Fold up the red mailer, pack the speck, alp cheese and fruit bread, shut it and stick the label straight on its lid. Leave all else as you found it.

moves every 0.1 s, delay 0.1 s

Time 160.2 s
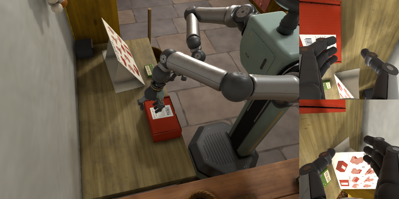C553 R520739475416552481451415481059t500461645i523538647m500538647r477538647e571700571 L503730418480598496404479480050t500534645i523467646m500467647r477467647e575643376

hold
hold
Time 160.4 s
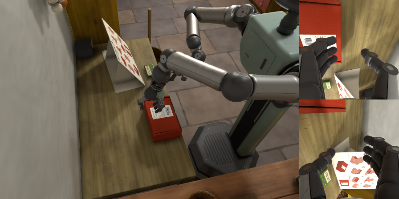C553 R520739475416552481451415481059t500461645i523538647m500538647r477538647e571700571 L503730418480598496404479480050t500534645i523467646m500467647r477467647e575643376

done
